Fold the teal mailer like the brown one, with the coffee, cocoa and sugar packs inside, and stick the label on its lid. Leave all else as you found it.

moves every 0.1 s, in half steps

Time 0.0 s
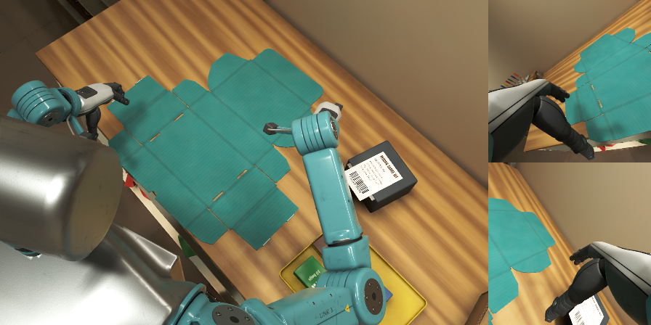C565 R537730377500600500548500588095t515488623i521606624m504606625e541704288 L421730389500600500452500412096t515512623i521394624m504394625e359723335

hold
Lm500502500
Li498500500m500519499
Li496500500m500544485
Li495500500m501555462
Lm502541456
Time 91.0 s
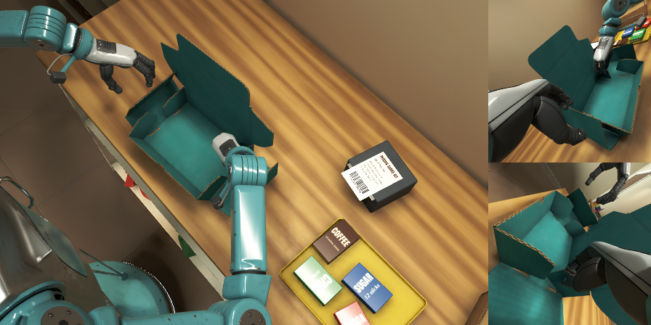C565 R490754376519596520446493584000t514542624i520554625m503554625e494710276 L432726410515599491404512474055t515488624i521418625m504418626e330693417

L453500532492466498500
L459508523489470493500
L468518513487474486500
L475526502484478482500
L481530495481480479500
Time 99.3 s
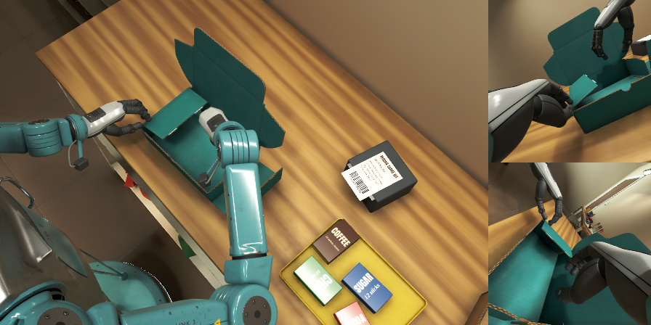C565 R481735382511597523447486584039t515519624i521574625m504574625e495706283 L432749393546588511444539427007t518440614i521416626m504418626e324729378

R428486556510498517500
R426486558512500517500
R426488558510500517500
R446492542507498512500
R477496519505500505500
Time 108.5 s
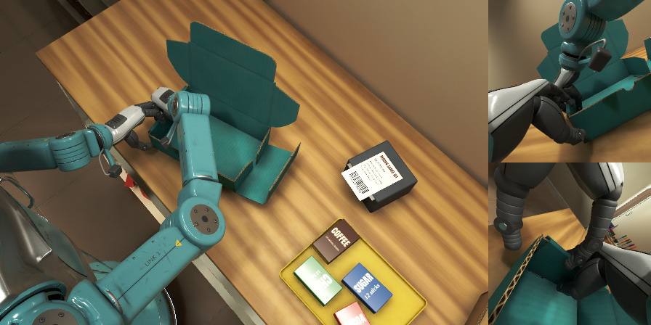C565 R450760410504599516432491573006t517528624i521548624m504553624e474703317 L442749391541589519458537417053t515489625i522422626m502420625e342737369

L504512493i491503498m510503499
L504514493m510503500
L505516495i491502498m510503500
L505520495i491501499m511503501
L505524495m511503501
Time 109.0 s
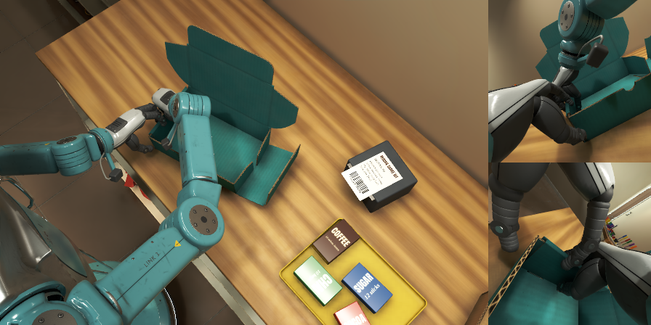C565 R451761409504599516432491573006t516528624i521548624m503553624e474703317 L442751391542588521459539418053t515489625i522421625m502419624e341737367

L505524495i490501499
Li490501499m512503502
Lm512504502
Li489501499
L505520497m513504503
Rt505518495 L504508499
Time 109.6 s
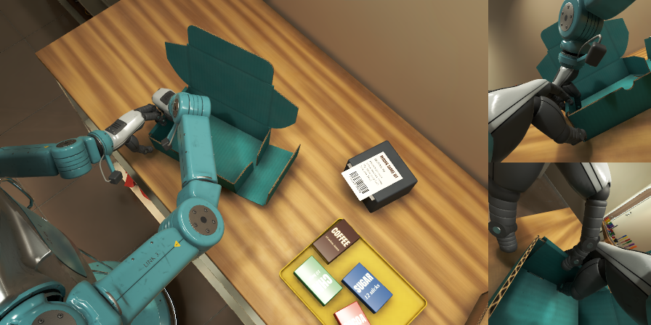C565 R451761409504599516432491573006t516529624i521548624m503553624e474703317 L442751391543587522460541418055t515489625i522419626m502417624e340737367

L504492501m514505503
L503478503i489501498
L502470500
L503482497i489500498
L506502493e496498507
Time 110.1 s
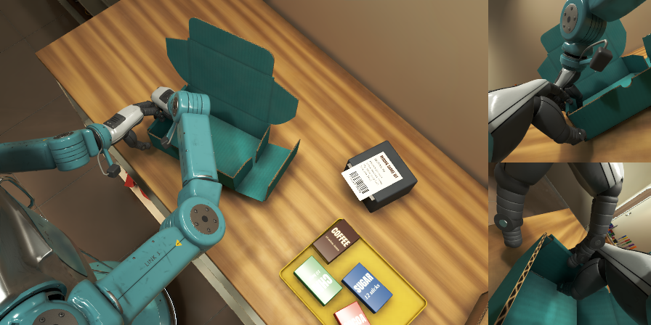C565 R450760410504599516432491573006t516529624i521548624m503553625e474703317 L442749391540589520458537417056t515489625i521418625m502418627e341737368

Rt504517495m501493496 L508512494m514505499
L505516495
L505518497
L505520497
L503524497m513505499
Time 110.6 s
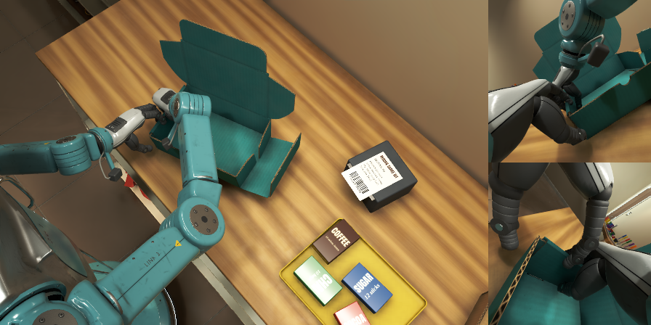C565 R451761410505599516432491573006t515529624i521548624m504553625e474703317 L442751391542588521459539418056t515489625i521418625m502418626e340737368

L503530497i489502499
L505530497
hold
Lm513507500
Li489504499
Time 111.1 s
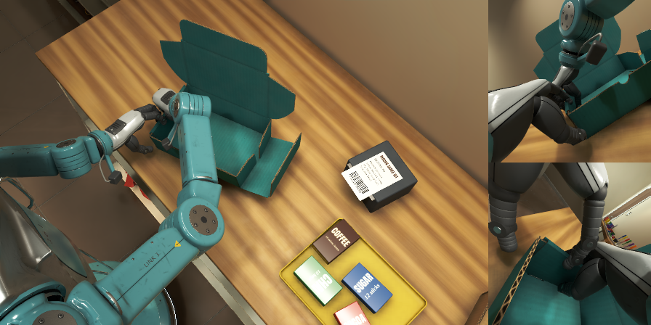C565 R451761410505599516432491573006t514529624i521548624m504553625e474703317 L442752391544587523460542418057t515489625i521417625m502416625e340737367

Rt506521493i499495498m501491495 Lm513508501
Rt507531488i498489495m501488493 L503522497493502504500i489505499
Rt508533486i498488494m501487492 L501518496497502505500
Rt508535485i499486493m501485492 L503516497499502504500m513509500
L501512496500502502500i489506499
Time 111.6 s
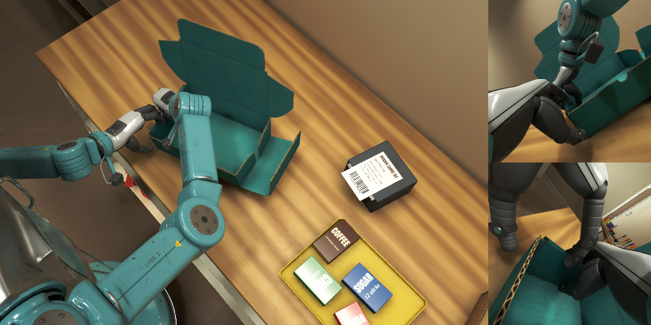C565 R451761410504599516432491573004t514530624i522546624m504553624e474703317 L442752391542587526460544419057t515489625i521417625m502417626e340737366

Ri497487494 L501508496500500502500
L501502496499502504500i490506499m513509499
L501498494499502504500
L501492496499502504500
L501486496
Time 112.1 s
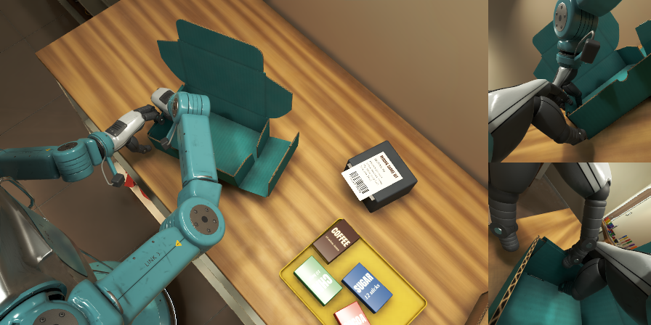C565 R450761410504599516432491573004t514530624i520547624m505552625e474703317 L441751391538588528459543420055t515489625i520419625m502419626e341737366

L501480496500502500500m512507498
L501474496499502496500
L501470496498504493500
L501474494m512506497
Li491503499
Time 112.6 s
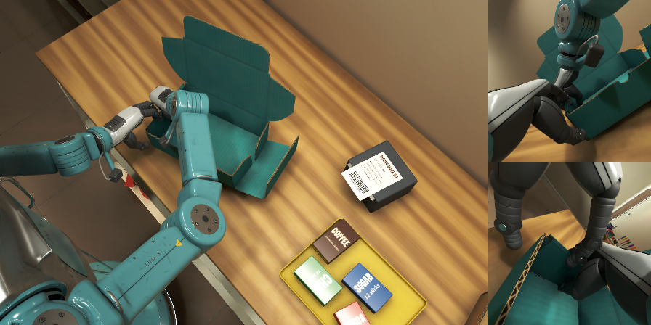C565 R449759410504599516432491573004t515530624i520547624m505552624e474703317 L441748392537589526458541419055t515489625i521419626m502419626e342737367

L502482492502502492500
hold
Li491504498m512507497
R504516501 L503486495504502499500e503498505
R502516500e498498501 L503490495507502504500i491502498m512509497e509498506
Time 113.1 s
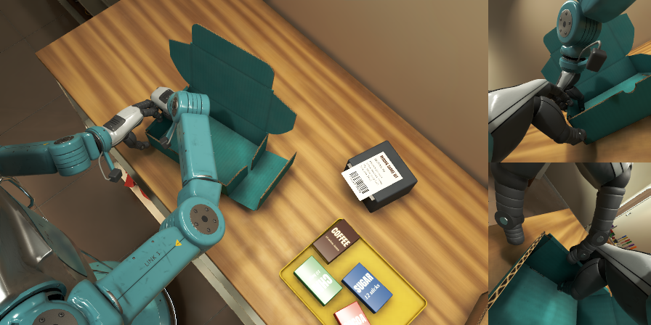C565 R450760410504599516432491573004t516530624i519547624m505551624e474703317 L441747391536589527458542420054t515489625i520423625m504417625e343737367

R500516502e500496502 L503494495510502509500i491499499
R500512502e501496502 L501500496510502511500i496496500m505502500
R502512499t504532486i500482491e502498500 L502504499510500511500i500493501m499497502
R502514499e500498500 L502502500507500512500t501499500i502493501m497496502
L502502500507500512500t501498500i502495500
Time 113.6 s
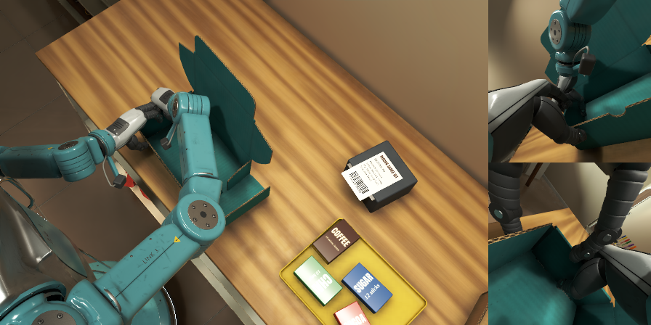C565 R450761410504599517432490573002t519532624i520550625m505549623e474701318 L441747391528590534453543423055t515489625i519420625m506418625e347737367

R501514496t501531487i499481491 L502500500509500515500i502497500m498500500
L504500501509500515500i502499500m498500500
L504500499507500514500i501500500
L502498499507500512500
Rt500531486m500490494 L502498500509500513500
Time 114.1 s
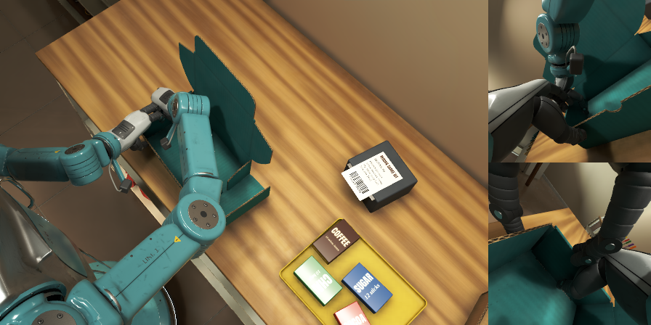C565 R450761410504599517432490573002t519532624i521550625m505549623e474701318 L441747391517590541447543427055t515489625i521419625m504418625e351738367

L502498500509500515500
L502496500507500514500t500498499
L502496500507500514500
Rt499531487 L502498500507500512500
L502498500504500507500t500499500
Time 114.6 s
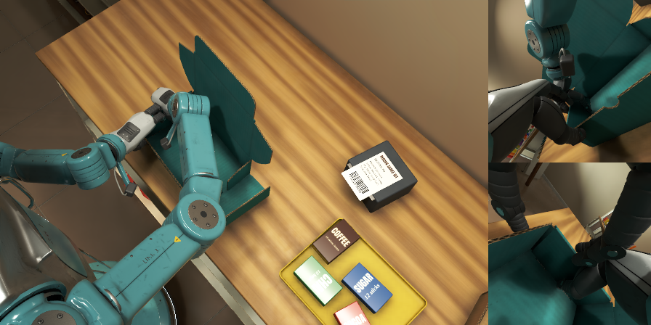C565 R450761410504599517432490573002t519532624i521550625m506549623e474701318 L441746391507588547443542430054t515488624i521419625m504418625e356737367

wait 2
Rt498531487
L500500500
R501514496 L496492499498502500500t500499501
R501512496 L490486498497506497500
L489488501491514496500t500501500
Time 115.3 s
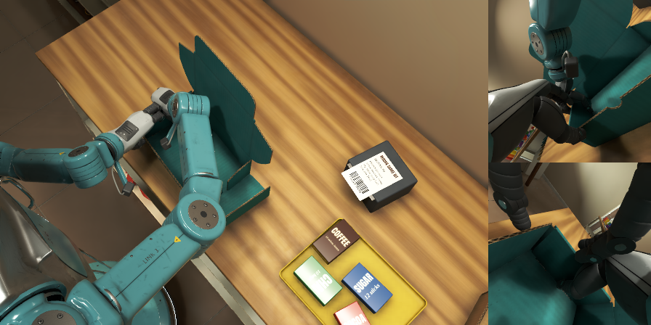C565 R450761410504599517433490573002t519532624i521550625m506549623e474701318 L441744390508588546441541431054t515487625i521419625m504418625e355737367

R503510497498498500500t497531486 L490494506484520492500e459492531
R505510497498494500500 L492498508482524489500
R505510497500492500500e499496504 L492500508480526489500
R507510496500492500500e501494504 L492502506480526489500
R509510496500492500500e499494504 L494500509480526489500
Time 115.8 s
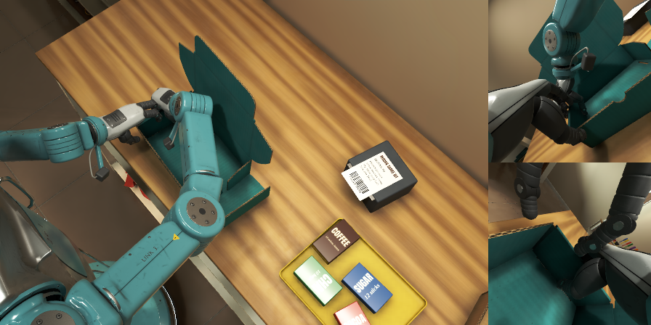C565 R450761410502599517429490570002t519532624i522550626m506549623e474700319 L439743391523593528430536438055t515488624i521419625m504418625e343734376

R511510497499492498500t496530487e497496505 L492500508480526489500
R511510499499492498500e496496507 L492502508480526489500
R511510499498492500500e496494507 L494502509482526489500
R511510497500492500500e497496505 L494502509482526489500
Rt494530487i497480490m499491495 L494502509480526489500
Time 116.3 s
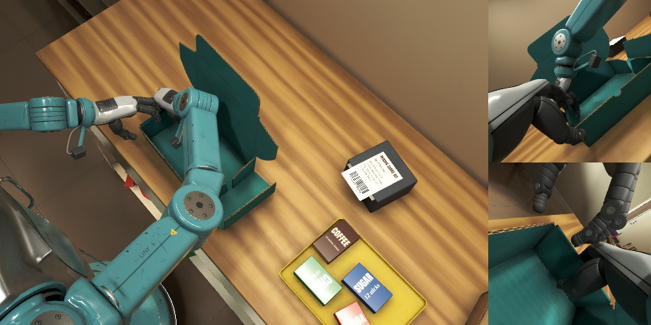C565 R451761410501599517424490565002t519532624i522550626m506549623e474698320 L437743392537593505420534451055t515488624i521419625m504418625e330726387

L494502509480526491500
L496502509480526491500
L495502511480524489500
L496500507487516493500
L499500504
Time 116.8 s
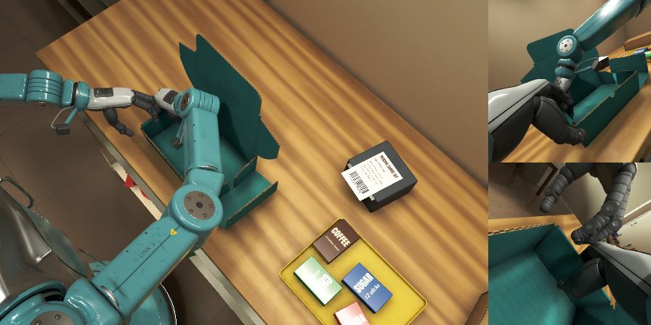C565 R451761410501599517424490564002t519532624i522550626m503549623e474698320 L436743394543589482414534463055t515488624i521419625m504418625e322715398

hold
Rt493530487m502492496
L500504500
L497512505500508500500
L493522511500516500500
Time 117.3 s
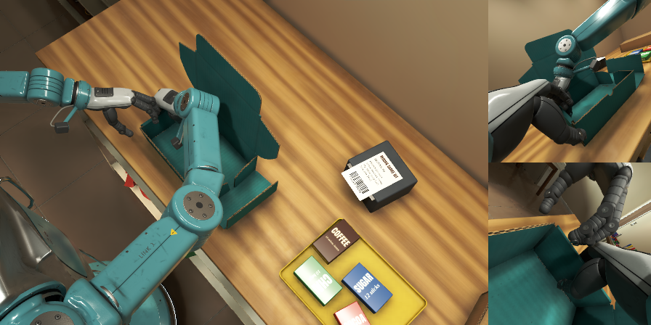C565 R451761410501599517424490564002t518532624i522551626m503549623e474698320 L435745394542589480412534466055t515488624i521419625m504418625e322714399

L493526511
Rt492530487m502492495 L497526503
L500524500
L500526500
L500524502500500502500m499503500
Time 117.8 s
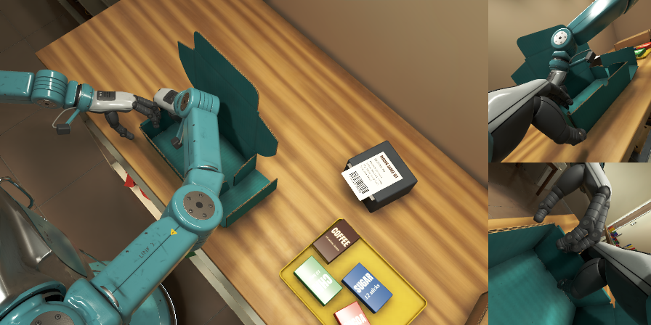C565 R451761410501599517424490564002t518533624i522551626m505549624e474698320 L435751394542588478411534470056t515488624i521419625m505416626e321712400

L500520502
Rt491529486i497479489
L500508502m499503499
Lm499504499
hold
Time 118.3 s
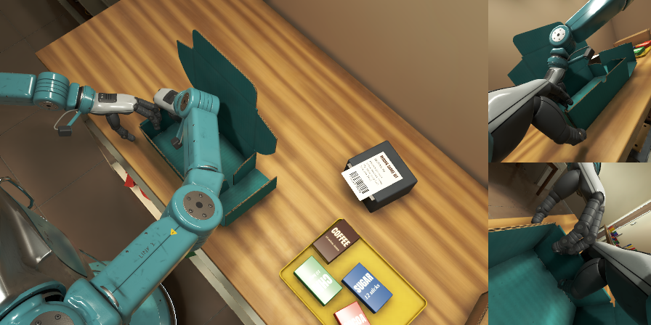C565 R451761410501599517424490564002t518533623i521551626m505550624e474698320 L435752394542588478411534470055t515488624i521419625m505417625e321713400

Rt490528487i497478489m500491495 L500500502
L500482502m499503500
L500462502500500502500
L501458504503506503500m499502500
L500468506509512506500
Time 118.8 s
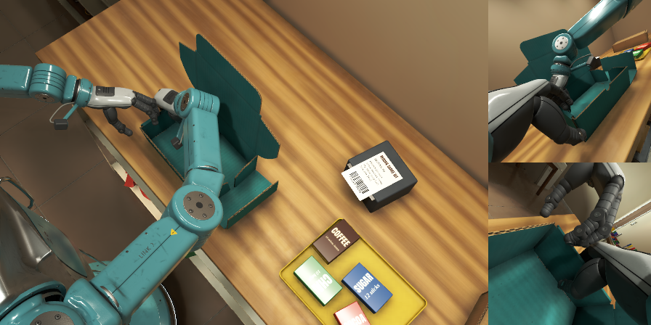C565 R451761410501599517424490565002t518533623i522551626m505550624e474698320 L435746395540589478410533472054t515488624i521419625m504420625e322710402

L498482508514518512500
L497490512515524514500m500498500
L497494514517528516500m501498500
L497496514518528517500
L495496511519526515500
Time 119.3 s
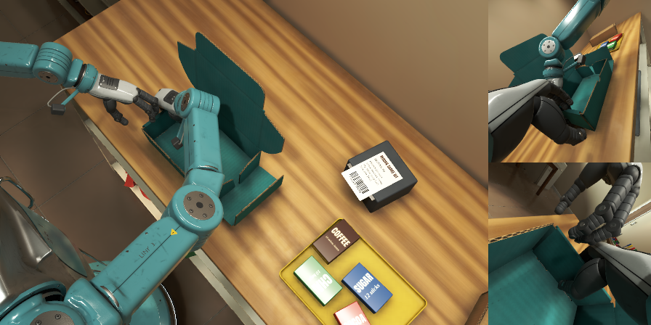C565 R451761410501599517424490564002t517532623i522550625m505550624e474698320 L433744398523596487403523499055t515488624i521419625m504419625e327702411

L495496513519526515500
L497498514519528515500
L498498510517526515500
L498498508510516511500
hold
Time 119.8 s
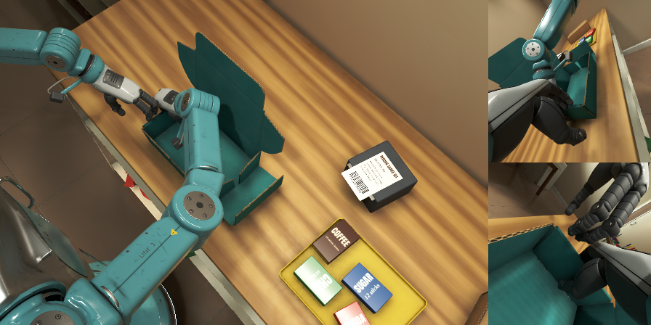C565 R451761410501599517424490564002t517532623i522550625m505550624e474698320 L432743401510599497403510521055t515488624i521419625m504419625e332698415

hold
hold
Rt490529487m500492496 L504506499501496502500
L507510498503492505500
L507516498503494505500
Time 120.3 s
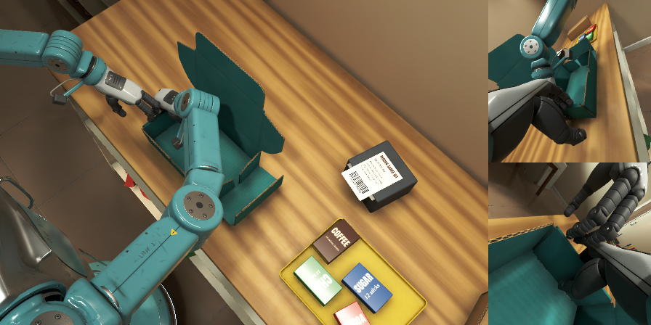C565 R451761410501599517424490564002t516532623i522550625m505550624e474698320 L432744400508600498402508518055t515488624i521419625m504419625e334699415

L504520499
L502522500
L498528501
R504508499498498500500 L497526503i500498501
Lm500498501
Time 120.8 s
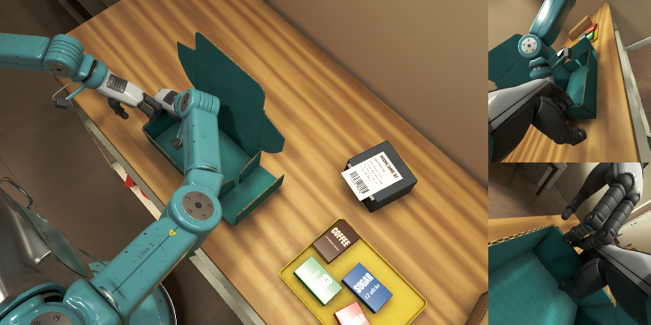C565 R451761410501599517424490564002t515532623i522551626m505550624e473698320 L433746400510599498402510518053t515488624i521420625m504420624e334700414

hold
Li499497501m500497501
R501502502500500500500
hold
Lm500496501
Li499496500
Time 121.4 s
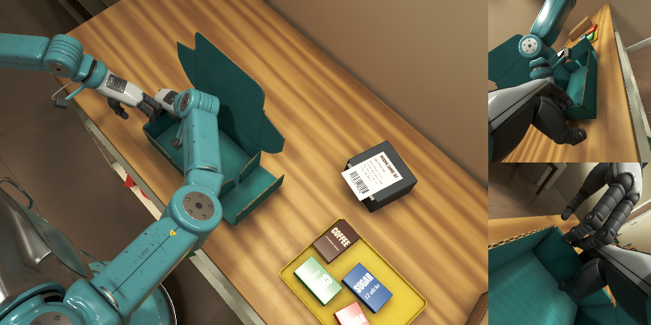C565 R451761410501599517424490565003t515532624i522550625m505550624e474698320 L433746400511599498402511518054t515488624i521419625m504420625e334700414

R501502502500500500500
Li499496501m499495502
hold
Li500501500m499494503
Rt495527489i497480490 Lt500499500i500497499m499495503
Rt495514496i499490496m500496498 Lt500495500i500496499m500502502
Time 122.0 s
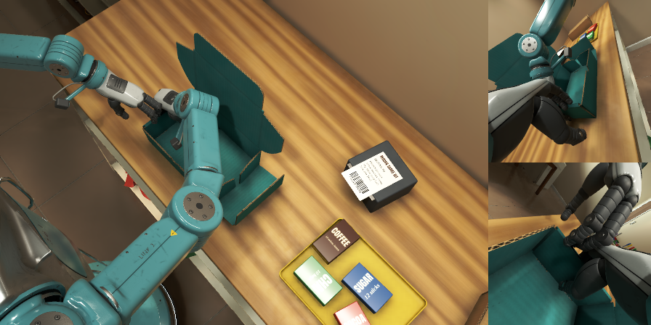C565 R451761410501598517425490565003t515532624i522550625m505550624e474698320 L433746400510599499402510518056t515488624i521414626m504420623e334700414

Rt499500500i500501500m500501500 Lm500503502
Rt500499500 Lt500495500
Rt500499500i499502500m500502500 Lt500496500m500503502
Rt500499500i500502500m500502500 L496516499t500501500i500502500m500499501
Rt500498499i500503500m500503500 Lt500494500i500508501m500498501
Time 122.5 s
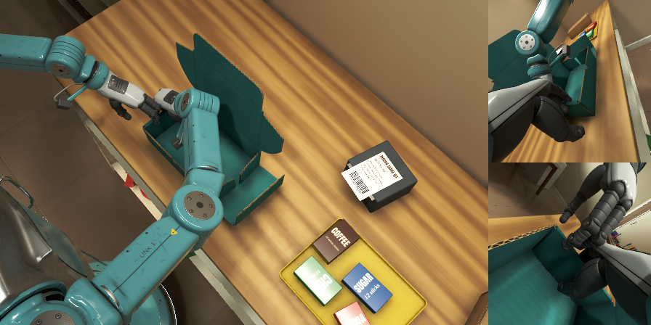C565 R451762410502599517425490565008t515529624i522553626m505552624e474698320 L433747401509600499402509517050t515482624i521409625m504426624e334701414

Rt500492500i500515501m500513501 Lt500494499i500509500m500498500
Rt500488500i500519500m500516501 Lt500492499i500510501m500500501
Rt500488500i500516499m500514500 Lt500492499i499511500m500501501
Rt500494500i500509499m500511500 Lt500493499i499512500m501501501
Rt500500501 Lt500493499i499512500m501501501
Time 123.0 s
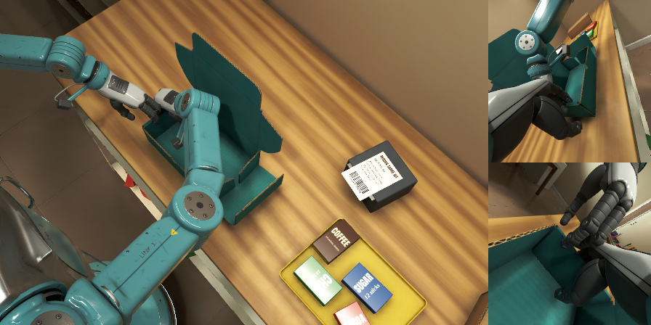C565 R451761410501599517425490565039t515516624i522572625m505570625e474698320 L433747401509600499402509517036t516472623i521414625m504430624e334701414

Rt500503500 Lt500493498i499513499m501502500
Rt500503500 Lt501493499i499514499m500502500
Lt499512502i500512500m500493502
Rt500501500 L496508499i500512500m500489503
L496504499t499513502i499513499m501487503
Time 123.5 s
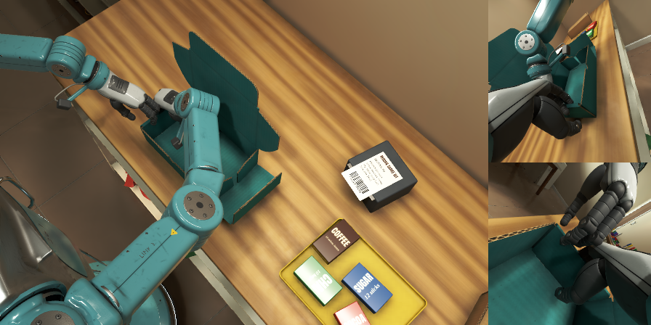C565 R451761410502599517424490565039t515519624i522574625m505574625e474698320 L433747401508600499402509517031t515472623i522418626m504433623e334701414

L496492499i499515499m501487503
L496476499i498516498m501486503
L498464500i498516498m501486503
L502462500i498517498m501486503
R500488498498498500500 L502472500500502500500i500499500m500502500
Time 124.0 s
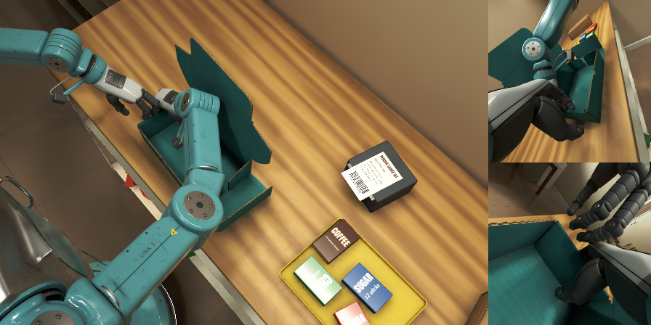C565 R451762410501599517424490565039t516520624i522574625m505574625e474698320 L433741400507600499402507517039t515481624i521434624m505418627e335698415

R502464499 L500480500i500492501m499507499
R504442499 L500484500500502500500
R505428497 L500486500500502500500i500495501
R512428486500504502500 L502486500500502500500
R526436469499508504500 L500486500500502500500
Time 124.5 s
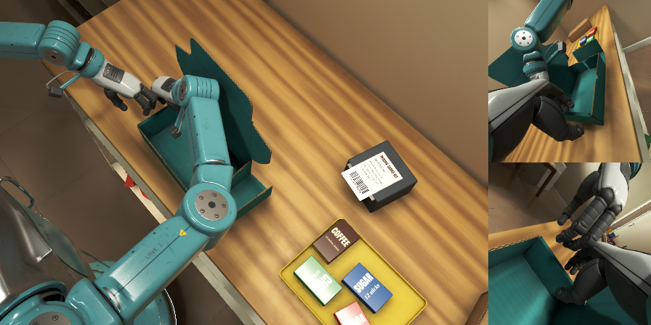C565 R453747409502599516425491565038t516520624i522574625m505574625e481691318 L433737401507600498402507519040t515481624i521426626m504425626e335696416

R544450447499514506500e570476441 L505488497500504500500
R558466432500518508500e575482422 L511490497500506500500
R564476423500520510500 L535494492500510502500
R567480420497522512500 L567500488501516502500
R567480420497522512500 L591508481501522504500
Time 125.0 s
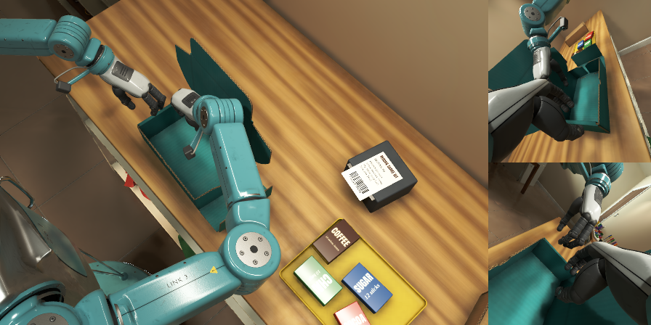C565 R467737391497599516437486577038t516520624i522574625m505574625e499687297 L440734399506600498404507527040t515481624i521426626m504425626e344698417

R567480420498520510500 L600512480501526504500
R565482419498520510500e536486406 L593524476503530505500
R565484419498520510500e528484404 L580540477503532503500
R564494417500516508500e518490403 L561560478503528503500
R562506417503512505500e508496401 L542576482503524503500
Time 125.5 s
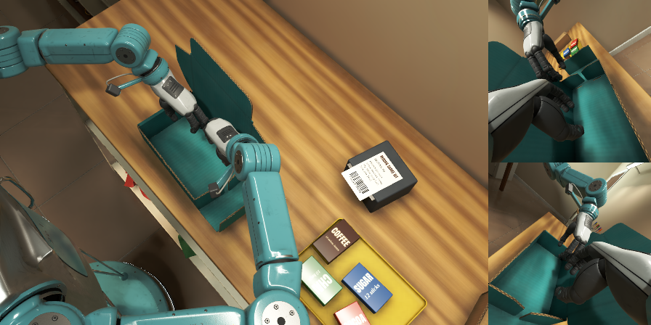C565 R483733372492598516453482586038t516520624i522574625m505574625e508685271 L461741393502600498413502549040t515481624i521426626m504425626e372701412

R559514414505510503500e501498403 L522586487501516502500
R559518414505508503500 L510586494
R559520414507508504500 L502574500
R559520414507508504500 L498560500
R559518412505508503500 L498538500
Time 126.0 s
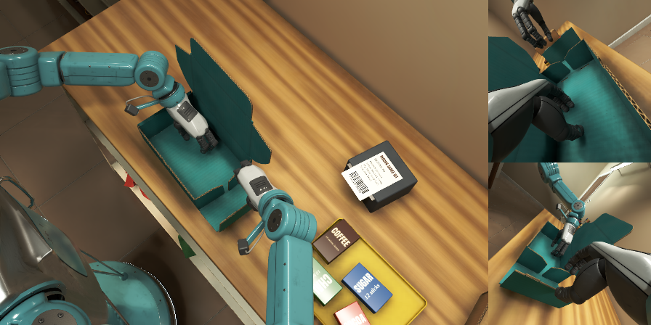C565 R500737346490597523462475589039t516520624i522574625m505574625e505684246 L466762391501600499418501557041t515482624i521426626m504425626e377707405

R559518414505508503500 L498524500502500500500
R545516437 L496524501
R523510473502502500500 Lt500498500i501499500
Lt500497500
Li501498500
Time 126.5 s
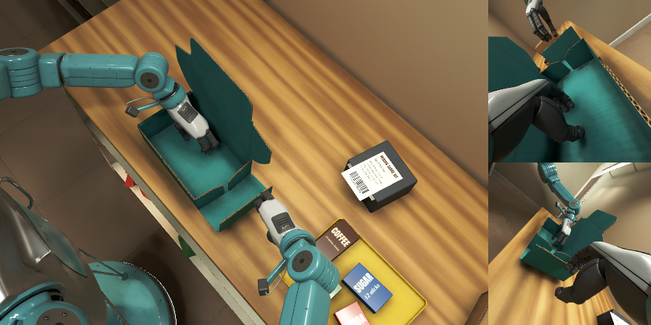C565 R508740333490596527466471590039t516520624i522574625m505574625e502683235 L466763391501600500418501557041t515482624i521426625m504425625e377707405

Lt500496500
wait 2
Lt499496500
Lt499495500i500499500
Lm500501500
hold
Lt499495500
R498510501 Lt499494500
R483544496498506500500
R466576489496510499500e494510492 Li499499501
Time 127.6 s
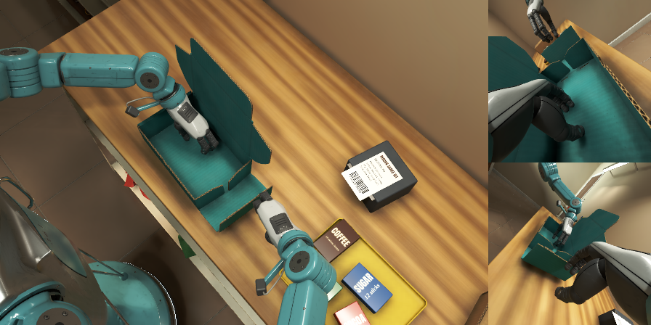C565 R507744333491596526467472590039t516520624i522574625m505574625e502684235 L466763391500600500418500557041t515482625i521425625m504425625e377707405

R458586487494512499500 Lt499494500
R460574494496510499500
R465546510501506502500
R472516520507502504500
R478496521517498506500m499501500 Lt499494499m500499500
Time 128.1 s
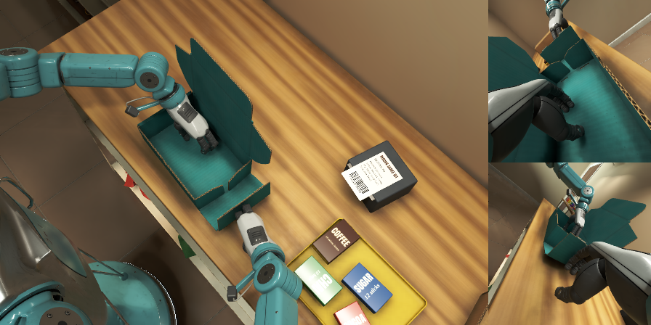C565 R497758332492596526474473593039t516520624i522574625m505574625e500688235 L466762391500600500418500557040t515481625i521426626m504426625e377707405

R485484519525494508500
R489480518529492509500i500502500
R488478524533492510500 Lt499493499i500499500
R484476531532490512500
R479476536530488512500i500504501 Lt500493499
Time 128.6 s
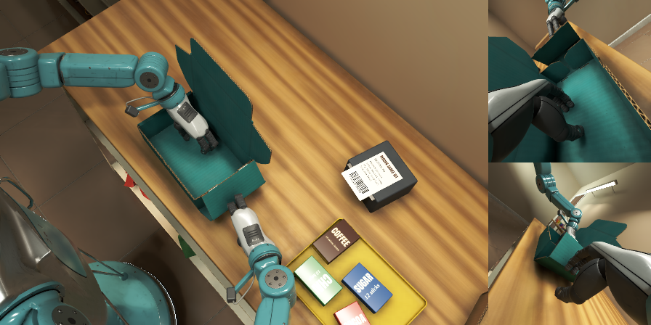C565 R492752339481585550472447580038t516520624i521572625m504575625e495698234 L466762391501600500418501557041t515481624i521425626m504425625e377707405

R472478545522488510500i500505501
R469480550515488506500
R467484551508490502500i500505500 Li501500500
R467486551502492500500i500504500 Lt500493500
R468492548496496499500 Li500501500
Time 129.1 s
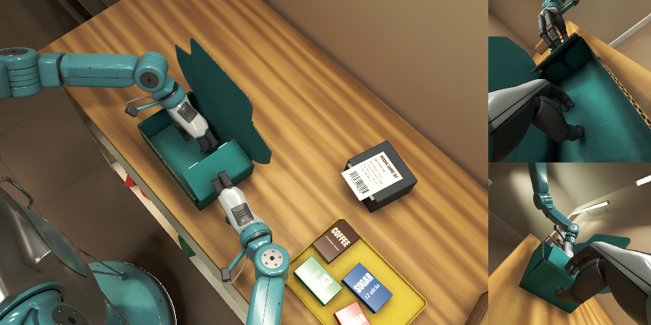C565 R483746352472577558467436569040t516520624i521577625m504574625e494706242 L466763391501600500418500557041t515481624i521425625m504425625e377707405

R471498542489496495500i500499500 Lt499492500m500501500
R480502532482494491500i500498500
R488504522476494488500i500497500m501500501
R494506515473494485500i500498500
R497508512471492485500 Li500502500m500499500
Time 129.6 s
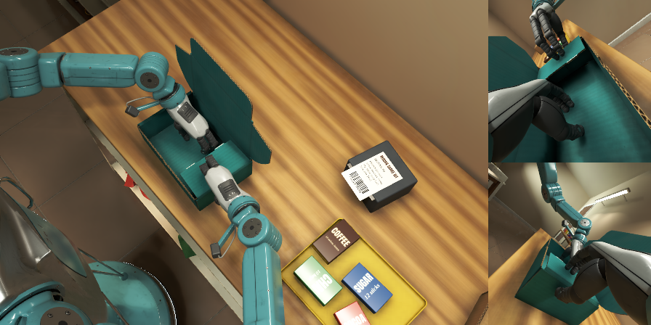C565 R478747358476586545459449576040t515519624i521575625m504575625e501698252 L466762391500600500418500557040t515481625i521425625m504426625e377707405

R499512512469492484500t499500500 Lt499493499
R500516510469492482500
R500518508469492482500
R500522508469492482500m499500499e513468557
R500530508469492482500 Lt499492499
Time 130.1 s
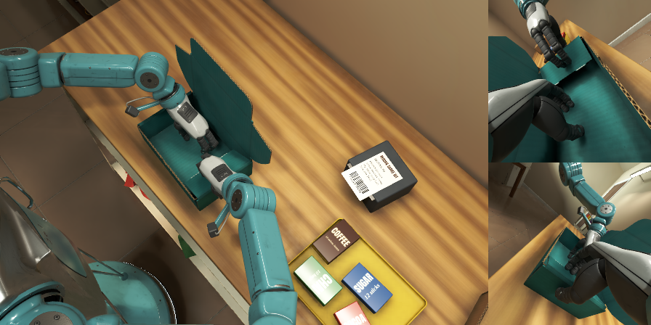C565 R478750359489598518448479582040t515519624i521574625m505575626e507689266 L466762391500600500418500557041t515481625i521425625m504425625e377707405

R502534509473494483500t500501500 Li500502500
R501522504484496490500m500499500 Lt499492498
Li500503500
R502504500
hold
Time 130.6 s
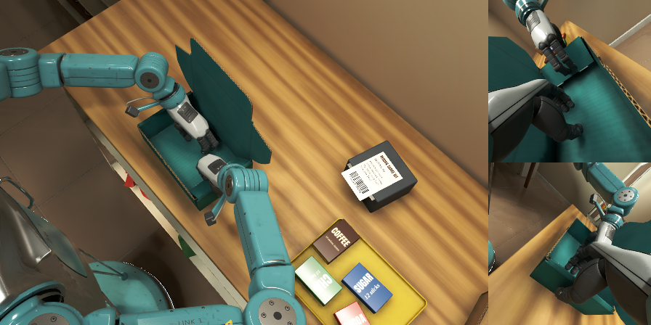C565 R478755360498600503443496582040t515519624i521574625m504575625e507687273 L466763391501600500418501557036t514478623i521426625m504426625e377708405

R502504500t500503500m500500501 Lt500496500
R505508497498498500500t500505500m500501500 Lt500498500
R509512496497496497500 Lt500499501i500501500
R509516496497494497500t501505499i500495499m500497499 Lt500500501
R510516494 Lt501501501
